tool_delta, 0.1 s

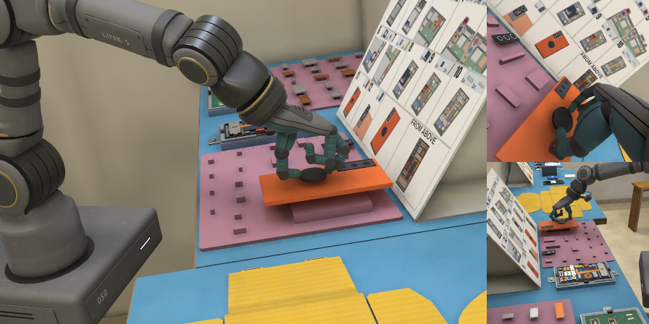R 49 306 634, 1 100 0, 100 -1 7, 19, tips 14 17 91, 14 60 92, 5 37 53. Base. Camera 352, -6 39 92, 99 14 0

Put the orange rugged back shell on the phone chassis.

R561491490500500500485t500503499i500495498m500500500 B500500500
